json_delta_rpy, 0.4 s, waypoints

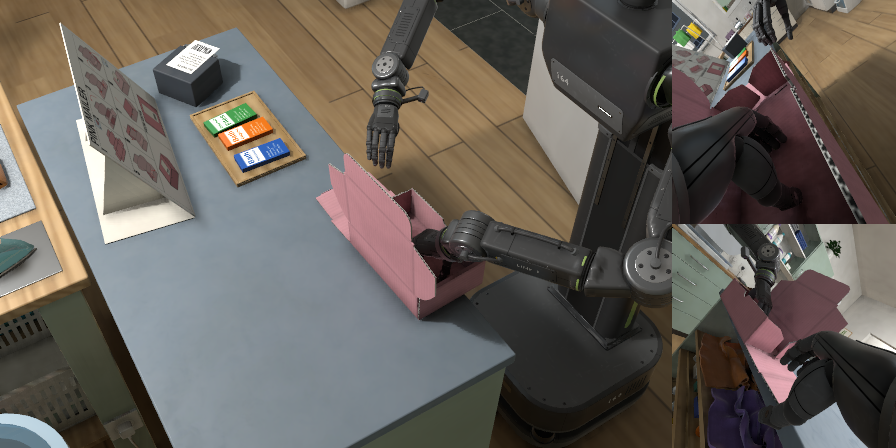R 410 -244 896, 34 42 -85, 52 67 53, 55, tips 13 7 105, 18 74 105, 4 75 105, -11 74 102, -23 76 91. L 481 31 874, 2 -1 -100, -18 98 -1, 53, tips 5 -6 103, 16 -73 105, 3 -72 104, -10 -73 102, -23 -74 92. Base. Camera 1077 806 2089, -30 -59 -75, -87 50 -5

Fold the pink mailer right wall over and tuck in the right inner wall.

{"right": {"position": {"x": -18.3, "y": -9.8, "z": -16.9}, "rotation": {"roll": 9.9, "pitch": -7.7, "yaw": -10.4}, "thumb": {"thumb_x": 0.0, "thumb_y": -0.7, "thumb_z": 0.0}, "index": {"index_x": 0.0, "index_y": -1.2, "index_z": 0.5}, "middle": {"middle_x": 0.0, "middle_y": -1.2, "middle_z": 0.0}, "ring": {"ring_x": 0.0, "ring_y": -0.2, "ring_z": 0.0}, "little": {"little_x": 0.0, "little_y": -0.2, "little_z": 0.1}}, "left": {"position": {"x": -4.8, "y": 0.9, "z": -11.8}, "rotation": {"roll": 0.5, "pitch": 0.9, "yaw": -0.2}, "grip": 0.67, "thumb": {"thumb_x": 7.8, "thumb_y": 0.1, "thumb_z": 1.2}, "index": {"index_x": 2.0, "index_y": 0.5, "index_z": 1.0}, "middle": {"middle_x": 0.3, "middle_y": -0.7, "middle_z": 0.4}, "ring": {"ring_x": 0.0, "ring_y": -0.2, "ring_z": 0.0}, "little": {"little_x": 0.1, "little_y": -0.3, "little_z": -0.5}}, "base": {"forward": -0.2, "left": -0.1, "turn_left": 0.0}}
